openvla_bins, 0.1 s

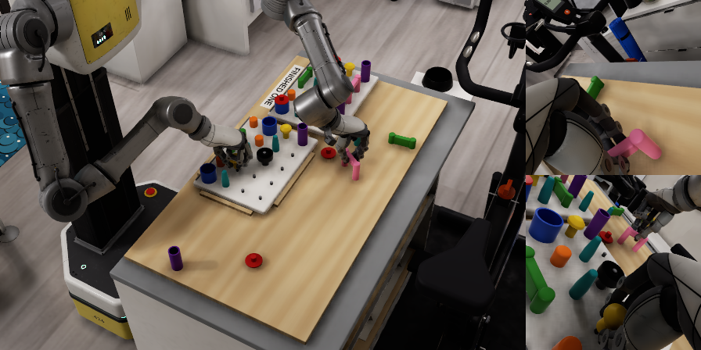R -72 -32 1833, 14 70 70, 99 -12 -8, 8, tips 17 38 133, 26 65 135, 6 60 133, -11 47 60. L 233 -48 1829, 4 69 73, -92 32 -24, 9, tips 16 -35 134, 25 -61 136, 7 -60 136, -11 -47 60. Base. Camera 2190, -5 -69 -72

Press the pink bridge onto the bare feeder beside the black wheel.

128 128 128 128 128 128 0 128 128 128 128 128 128 128 128 128 128 128 128 128 128 128 128 128 128 0 128 128 128 128 128 128 128 128 128 128 128 128 128 128 128
